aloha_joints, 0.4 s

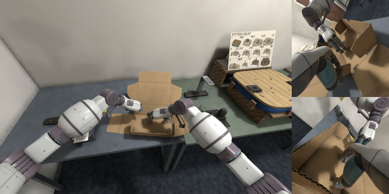R joints 41 27 -41 94 59 -61 -62, 671 -35 25, 35 2 -94, 1 100 3, 72, tips 21 12 153, 30 105 154, 6 105 155. L joints 44 38 -41 97 65 -53 -70, 712 129 67, 51 0 -86, 1 100 0, 0, tips 24 -45 133, 28 -64 134, 9 -56 81. Torso joints 538. Base. Head 5 44. Camera 145 7 740, 72 6 -69, 9 -100 0
[0.760, 0.656, -0.713, 1.687, 1.137, -0.924, -1.221, 0.00, 0.024, -0.045, 0.133, 0.028, -0.064, 0.134, 0.009, -0.056, 0.081, 0.722, 0.478, -0.708, 1.649, 1.032, -1.059, -1.075, 0.61, 0.021, 0.012, 0.153, 0.030, 0.105, 0.154, 0.006, 0.105, 0.155, 0.538, 0.000, 0.000, 0.000, 0.086, 0.768]

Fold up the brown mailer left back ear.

[0.579, 0.703, -0.676, 1.817, 0.936, -0.627, -1.285, 0.00, 0.026, -0.060, 0.124, 0.031, -0.050, 0.126, 0.009, -0.056, 0.080, 0.726, 0.471, -0.718, 1.625, 1.007, -1.054, -1.077, 0.62, 0.022, 0.011, 0.154, 0.030, 0.104, 0.154, 0.006, 0.104, 0.154, 0.537, 0.000, 0.000, 0.000, 0.086, 0.768]
